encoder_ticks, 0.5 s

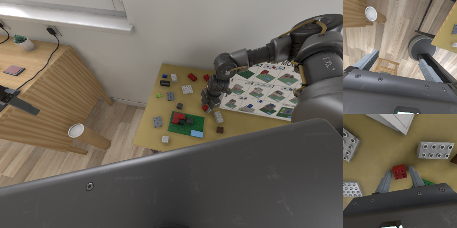R joints 89 41 -121 117 -62 -14 60, 421 -289 19, 0 0 -100, -98 -21 0, 48. L joints 147 59 -130 128 -83 29 132, 383 406 321, 0 0 -100, -33 -94 0, 110. Torso joints 750. Camera 113 -13 626, 45 -10 -89, -21 -98 0
3065,2517,675,3377,1346,1889,2733,48,3724,2715,572,3504,1104,2373,3549,110,750

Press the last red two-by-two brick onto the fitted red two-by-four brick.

3065,2517,675,3377,1346,1888,2733,16,3724,2715,572,3504,1104,2373,3549,110,750
